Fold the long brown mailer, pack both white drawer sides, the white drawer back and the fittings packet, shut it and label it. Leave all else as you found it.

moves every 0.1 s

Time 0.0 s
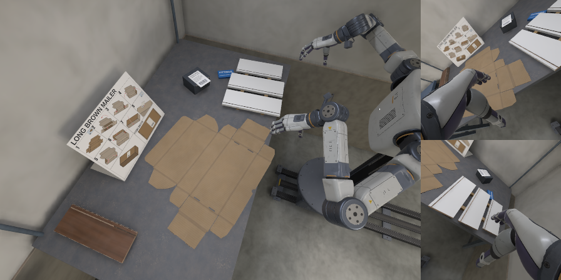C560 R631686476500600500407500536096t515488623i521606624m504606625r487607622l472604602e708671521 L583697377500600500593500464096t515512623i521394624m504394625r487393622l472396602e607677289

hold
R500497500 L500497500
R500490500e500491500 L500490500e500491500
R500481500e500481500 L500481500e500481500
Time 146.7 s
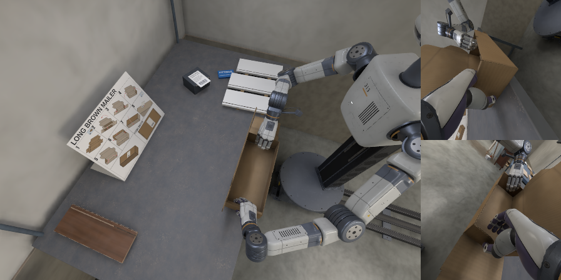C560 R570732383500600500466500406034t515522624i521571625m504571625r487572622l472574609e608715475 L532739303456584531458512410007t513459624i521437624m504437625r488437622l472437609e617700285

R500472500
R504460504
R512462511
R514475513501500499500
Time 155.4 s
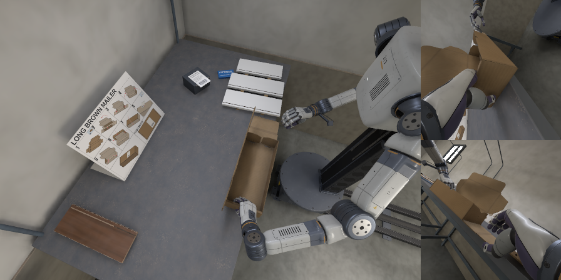C560 R602737411427562470443421477034t515522624i521571625m504571625r487572622l472574609e724705459 L531739304456585531458511410004t513457624i521438624m504438625r488438621l472437609e615684285

hold
R492507501
R484514502
R478516502500499500500
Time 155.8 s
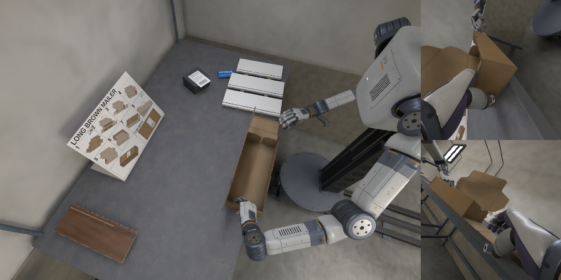C560 R598741412427562470443421477034t515522624i521571625m504571625r487572622l472574609e721707459 L531739304456585531458511410004t513457624i521438624m504438625r488438621l472437609e615684285

R477513502
R476507502
R477500500
R484488499
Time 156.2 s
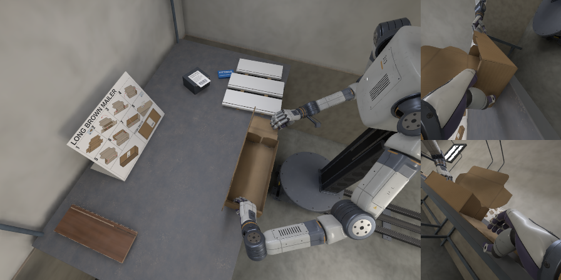C560 R588743412427562470443421477034t515522624i521571625m504571625r487572622l472574609e711711460 L531739304456585531458511410004t513457624i521438624m504438625r488438621l472437609e615684285

R493478498
R497473496
R496472494
R493472493
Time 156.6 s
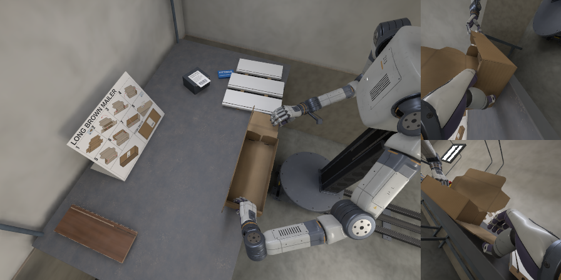C560 R586732410427562470443421477034t514522624i521571625m504571625r487572622l472574609e709711463 L531738304457585531458511410004t514456623i521437624m504438625r488438621l473438609e615684285

R491474492500499501500 Lt501479490i499509497m500506497l499502500
R490475491500498501500 Lt500481491l499501500
R489475490501496501500t501501500 Ll500501500
R489477488501493500500 Lr500502500l501499500
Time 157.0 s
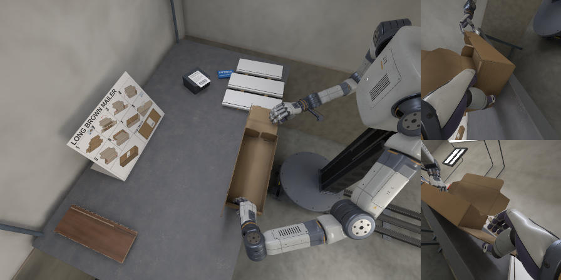C560 R582721406428561467445421473035t515522624i521571625m504571625r487572622l472574609e703713467 L531739304457584531458512410004t514457624i520437624m503438624r488440621l472439609e615684285

R489479487502491501500t501501501
R488480485502490501500
R488481483502490501500 Lt500479490i500511497m501505498l500501500
R487482482502490501500 Lt500476488i500512496m501506498r500502499
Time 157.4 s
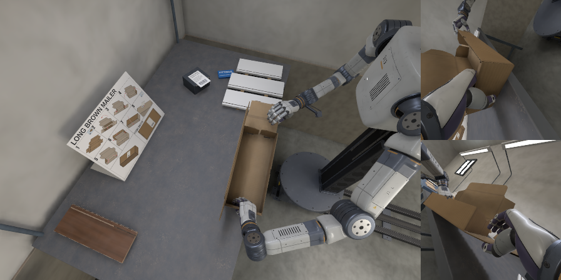C560 R577713399432562460450421464035t515522625i521571625m504571625r487572622l472574609e687712479 L531739304457585531458512410004t514457624i520437625m504439624r488441621l473439609e615684285

R487483482502490501500 Lt501474487i500514496r500503499
R487486481502491500500 Lt501472486i500515495m500506498
R487487479502491500500
R487489478502491501500t501502499 Lt500472485
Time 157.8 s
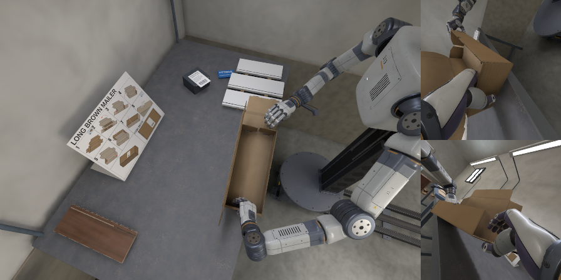C560 R572707391438563453456422455034t515522625i521571625m504571625r487572622l472574609e668709485 L531738304457584531458512410004t515457624i520436625m504440624r488443620l473440609e615684285

R486491477503490501500
R487495479504488500500
R486498481505486500500
R487503483506486500500
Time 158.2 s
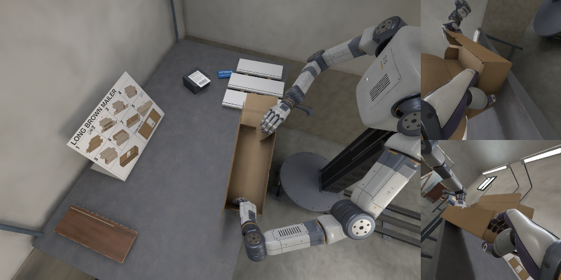C560 R566706382446565447466425443033t516523624i521571625m504571625r487572622l472574609e648700490 L531739304457584531458512410004t516457624i520436625m504441624r488443620l473440609e615684285

R489507484507485500500i500500501 Lt498472485
R490510485508485499500t499501500
R491514485509484499500t499500500 Lt497471484m501502499
R492517484509483500500
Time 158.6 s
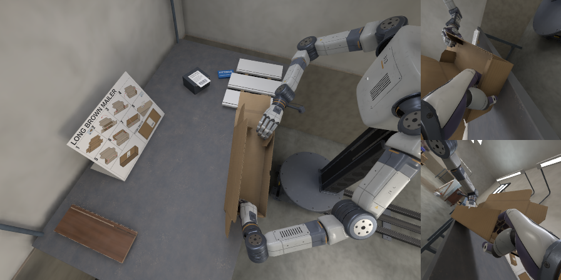C560 R562708379455570444477431431033t515523624i518572626m504571625r487572622l472574609e628684493 L532737302456584530459510409005t516461625i520440624m504444622r488443620l473440609e615683284

R494521483510483499500i503498500r500498500l500497500 Lt503467483i500511496m500501500
R496521483513487497500t500506499i503494499m500499500
R499518482516492495500t501513497i503491498m500497499r500495500l500495500
R501513482518495494500t502521494i502487497m500494498 Lt499462482
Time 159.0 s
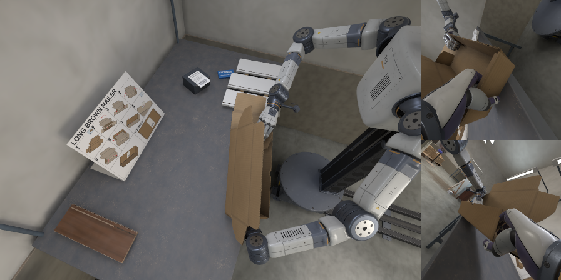C560 R560712378461578450479440423022t516531622i518567625m504569625r487568622l472570609e618671493 L532737301456585529459510409005t521465626i520445622m504444622r488444620l473440609e616683284

R504512483520496493500t502521493i502488497m500494498r500495500l500496500
R504513482522495492500t502519493i502486496m500494499l500497500
R505512481524495491500t502519492i502485495m500496499
R507515480526494490500t502518493i502486496r500495499 Lt498462482
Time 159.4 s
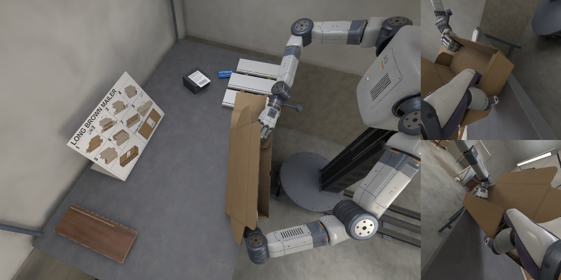C560 R560714378467589469470459414011t521536621i519560622m504564622r488566622l472566609e610659490 L532738302456585529458510410005t521465626i520445622m504445622r488444620l473440609e615683284

R507518480528495489500t500512496i502491498m500497500r500495499
R500507489526498492500t494512497i501499501m500501502r500497499
R501508497524500493500t495512497i501501501r500499500
R502506502522500495500t496507498i500502500m500500499r500501500e488447453
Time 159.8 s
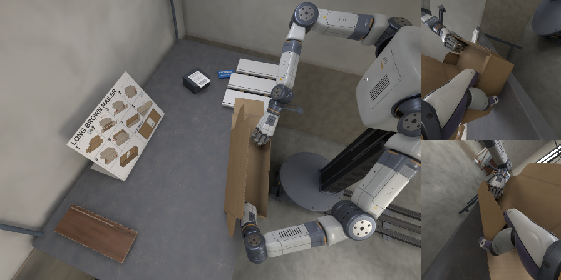C560 R560717378477597495467488407018t528527623i520557622m504563623r488562621l472566609e598632473 L531739302456585530458510410004t521463625i520444622m504445622r488444620l473440609e615683284

R504505504520501496500t497503499i500502500m500500498r500503500l500501500e493464460
R505504501514500497500e496477471 Lt498466483i500508497
Lt498469484i500511496
R503502497l500501500 Li500512496
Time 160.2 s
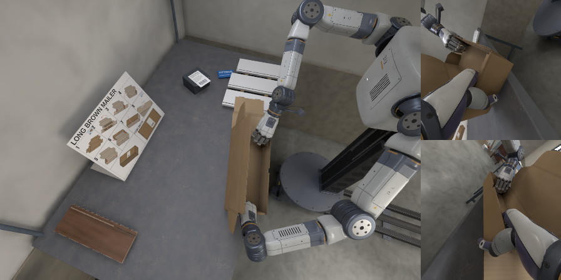C560 R560718380480598509465502406020t529525623i519557621m504563621r488565621l472567609e596623464 L531738303456584531458511410002t521460625i520441623m504444622r488444620l473440609e615683285

Ri500502501
R504502497t494507499 Lt498472487i500508498l500499500
R508508496499501499500t493507499e500516507 Lt497478491i500505499m500499501r500499500
R513514496496503498500t492508498i501502501e501535517 Lt496482493i500503500m500498501r500499501
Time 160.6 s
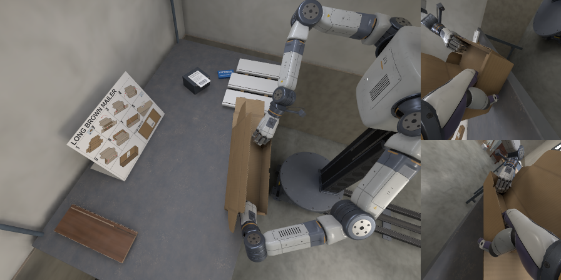C560 R562719380481598508463501407020t529525623i519558621m504563621r488565621l472568609e596625466 L531738303456584531458511410003t521460625i520441623m504444623r488443620l473439609e615683285

R515518496494504498500t492509498e503543518 Lt496485495i500502500m500496501
R515518496494504498500t491510498i501503501 Lt496487495i500501500
R516519495494504498500t490511498 Lt497489496r500499500
R516518493494504498500 Lt497489496m500499501
